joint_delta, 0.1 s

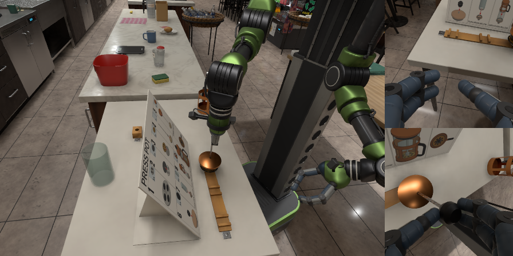R joints -38 42 46 2 -83 160, 532 103 194, -31 -49 -82, -44 -69 58, 21, tips 0 -19 145, 12 19 146, -12 19 147. L joints 63 -10 85 54 -110 -6, 377 370 91, 80 -19 -57, -24 -97 0, 24, tips 0 21 146, 12 -20 147, -12 -20 146. Torso joints 831. Base. Camera 885 546 642, -41 -67 -62, -88 48 5

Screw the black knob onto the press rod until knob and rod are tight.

R503498506499500529503t500498500i500502500m500502500 L501500501500499500501t500500500i500500500m500500500
